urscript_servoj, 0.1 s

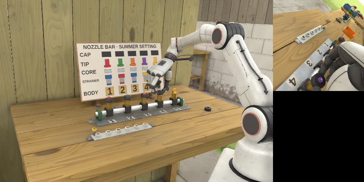R joints 42 38 68 -2 112 -157, 575 -295 92, 3 2 -100, 27 96 3, 16, tips 24 40 155, 24 93 157, 8 62 105, -14 57 94, -30 55 84. Torso joints 426. Base. Camera 77 825 467, 48 -83 -29, -86 -51 5
servoj([0.7245, 0.6706, 1.1880, -0.0276, 1.9461, -2.7439])
rq_move(225)
set_thumb([0.024, 0.040, 0.155])
set_index([0.024, 0.093, 0.157])
set_middle([0.008, 0.062, 0.105])
set_ring([-0.014, 0.057, 0.094])
set_little([-0.030, 0.055, 0.084])
set_torso([0.426])
set_base([0.000, 0.000, 0.0000])

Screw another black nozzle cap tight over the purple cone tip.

servoj([0.7418, 0.6179, 1.2782, 0.0804, 1.8087, -2.5725])
rq_move(232)
set_thumb([0.024, 0.043, 0.153])
set_index([0.025, 0.087, 0.154])
set_middle([0.009, 0.062, 0.101])
set_ring([-0.014, 0.057, 0.090])
set_little([-0.029, 0.056, 0.081])
set_base([0.000, 0.000, 0.0001])
